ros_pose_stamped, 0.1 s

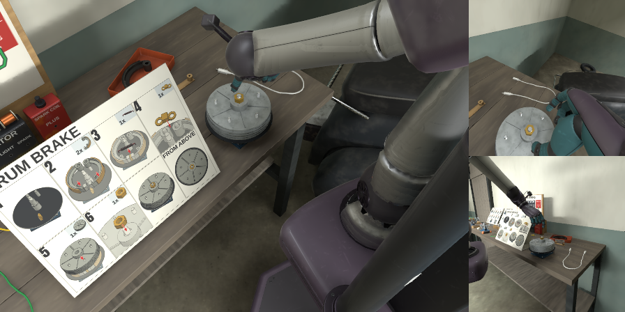R 451 77 199, 32 15 -94, 40 -92 0, 40, tips 15 9 124, 15 84 125, 6 43 74, -10 41 64, -21 39 58. Base. Camera -120 406 843, 50 -26 -82, -47 -89 0
pose: {position: {x: 0.4511, y: 0.0773, z: 0.1993}, orientation: {x: -0.963, y: -0.201, z: -0.174, w: 0.039}}
gripper: {position: 0.0399}
thumb: {thumb_x: 0.0153, thumb_y: 0.0089, thumb_z: 0.1241}
index: {index_x: 0.0151, index_y: 0.0841, index_z: 0.1248}
middle: {middle_x: 0.0063, middle_y: 0.0433, middle_z: 0.0741}
ring: {ring_x: -0.0097, ring_y: 0.0407, ring_z: 0.0640}
little: {little_x: -0.0211, little_y: 0.0387, little_z: 0.0583}
base: {forward: 0.0000, left: 0.0000, turn_left: 0.000}

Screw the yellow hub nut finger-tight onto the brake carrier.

pose: {position: {x: 0.4451, y: 0.0759, z: 0.2106}, orientation: {x: -0.954, y: -0.208, z: -0.212, w: 0.047}}
thumb: {thumb_x: 0.0152, thumb_y: 0.0090, thumb_z: 0.1241}
index: {index_x: 0.0152, index_y: 0.0839, index_z: 0.1248}
middle: {middle_x: 0.0063, middle_y: 0.0435, middle_z: 0.0738}
ring: {ring_x: -0.0097, ring_y: 0.0407, ring_z: 0.0654}
little: {little_x: -0.0212, little_y: 0.0388, little_z: 0.0592}
base: {forward: -0.0001, left: -0.0001, turn_left: 0.000}
